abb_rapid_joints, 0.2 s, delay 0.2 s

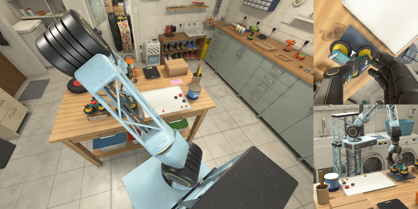R joints -32 38 -46 113 39 45 125, 657 -35 1000, 0 0 -100, -95 -31 0, 28, tips 0 -25 176, 30 22 177, 0 27 179, -30 18 177. Torso joints 563. Camera 4 160 1711, 54 -37 -76, -56 -83 0
MoveAbsJ [-32.4,38.3,-46.2,113.1,39.1,45.3,125.1], vmax, fine, tool0;
g_MoveTo 28.5;
Set_thumb [0.0,-25.2,175.7];
Set_index [30.3,21.6,176.9];
Set_middle [0.0,26.6,178.7];
Set_ring [-30.3,18.3,177.2];
Set_torso [563.3];

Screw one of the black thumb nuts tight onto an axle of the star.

MoveAbsJ [-25.7,34.1,-36.7,113.2,29.9,42.4,88.4], vmax, fine, tool0;
g_MoveTo 35.8;
Set_thumb [0.0,-30.1,175.7];
Set_index [30.3,27.7,178.0];
Set_middle [0.0,28.8,178.2];
Set_ring [-30.3,27.9,178.2];
